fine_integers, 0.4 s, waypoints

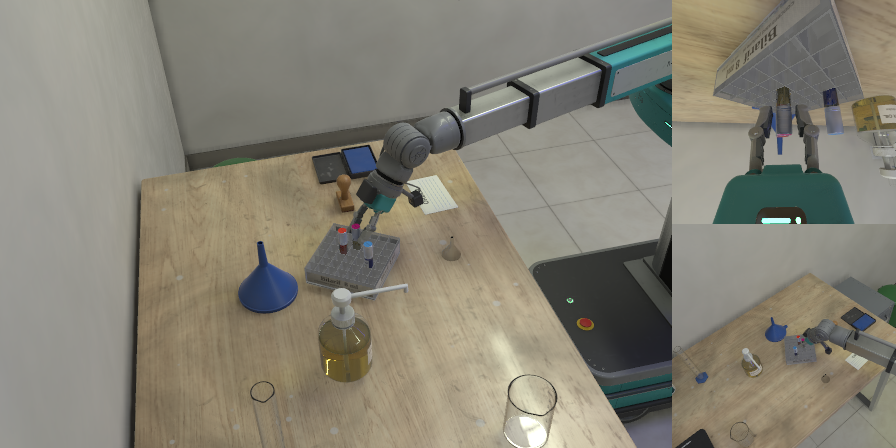R 898 268 72, 54 17 -82, -32 95 -1, 26. Camera 1092 1304 958, -11 -77 -63, -98 20 -6
89774,26776,7151,-4101,25035,1176,2592

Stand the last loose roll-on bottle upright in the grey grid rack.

89512,26664,7622,-4018,24617,1287,2790
